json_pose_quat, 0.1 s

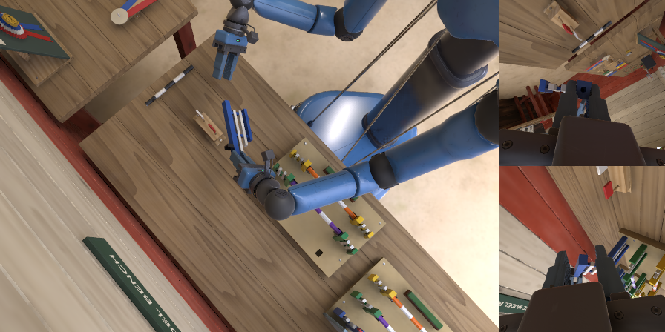R 499 -264 229, 60 62 -50, -68 6 -74, 34. L 568 -18 253, 13 -79 -60, 76 -31 58, 15. Base. Camera 658 224 1506, -8 -16 -98, -90 44 0
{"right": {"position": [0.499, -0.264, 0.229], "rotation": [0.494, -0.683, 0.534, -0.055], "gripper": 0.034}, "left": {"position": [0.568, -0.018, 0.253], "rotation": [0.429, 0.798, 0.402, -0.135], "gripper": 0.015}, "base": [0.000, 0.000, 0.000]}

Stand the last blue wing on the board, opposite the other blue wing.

{"right": {"position": [0.523, -0.297, 0.196], "rotation": [0.425, -0.779, 0.433, -0.161]}, "left": {"position": [0.584, 0.003, 0.254], "rotation": [0.440, 0.817, 0.371, -0.028], "gripper": 0.000}}
